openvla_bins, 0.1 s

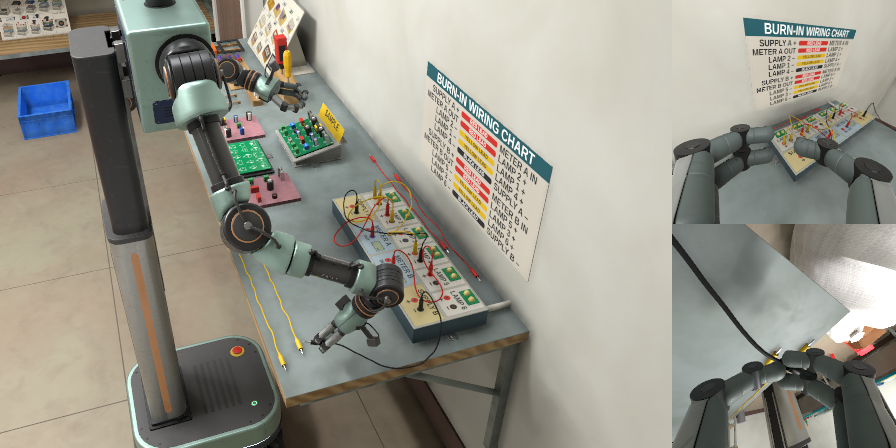R -29 270 1562, -58 61 54, -51 26 -82, 0, tips 0 -7 129, 12 7 130, -12 0 129. L -88 -338 1951, 91 41 -1, -26 57 -78, 18, tips 0 18 130, 12 -17 130, -12 -17 130. Base. Camera 1197, 0 -81 -59

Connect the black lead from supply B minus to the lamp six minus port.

140 115 125 130 127 120 1 128 128 128 128 128 128 128 128 128 128 128 128 128 128 128 37 128 128 128 128 128 128 128 128 128 128 128 128
